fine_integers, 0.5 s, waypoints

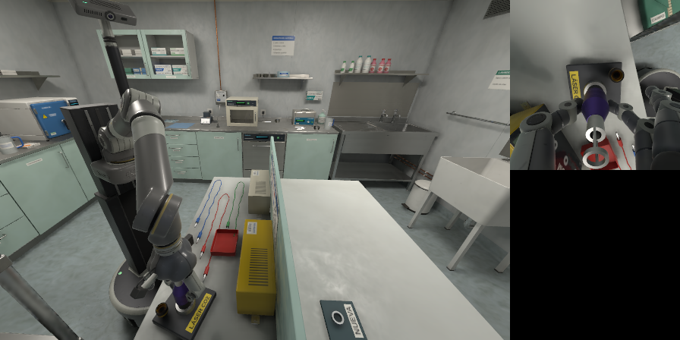R 710 -251 975, 0 0 -100, -100 -5 0, 36, tips 0 -30 175, 30 95 176, 0 29 177, -30 108 170. Base. Camera 1027 -416 1506, -42 78 -46, 88 48 1
70958,-25118,97499,-22742,21666,14,3579,0,-3038,17493,3035,9532,17583,0,2872,17731,-3034,10830,17012,0,0,0

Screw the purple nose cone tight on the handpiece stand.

70960,-25324,97547,-20740,23553,-58,2058,0,-258,16420,3034,9491,17602,0,-1406,15740,-3034,10810,16987,0,-1,-6
